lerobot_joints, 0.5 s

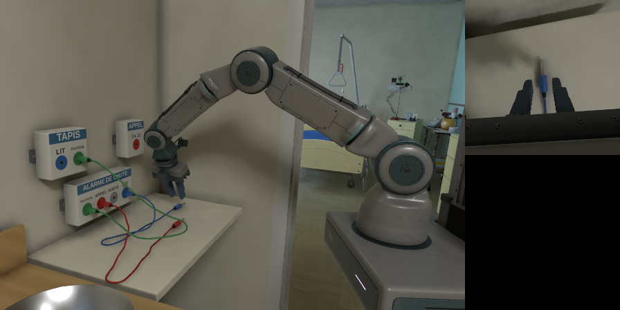R joints 15 55 -15 75 -15 53 102, 593 -333 54, -18 -37 -91, -90 44 0, 28. Torso joints 506. Base. Camera 436 711 408, -2 -98 -20, -100 1 5
{"j1.pos": 14.6, "j2.pos": 55.0, "j3.pos": -15.3, "j4.pos": 75.0, "j5.pos": -15.2, "j6.pos": 53.0, "j7.pos": 101.9, "grip.pos": 26, "t1.pos": 506.1, "forward.pos": 0.0, "left.pos": 0.0, "turn_left.pos": 0.0}

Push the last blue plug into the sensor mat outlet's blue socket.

{"j1.pos": 14.6, "j2.pos": 56.4, "j3.pos": -15.4, "j4.pos": 75.1, "j5.pos": -15.1, "j6.pos": 51.7, "j7.pos": 102.4, "grip.pos": 26, "t1.pos": 506.1, "forward.pos": 0.0, "left.pos": 0.0, "turn_left.pos": 0.0}
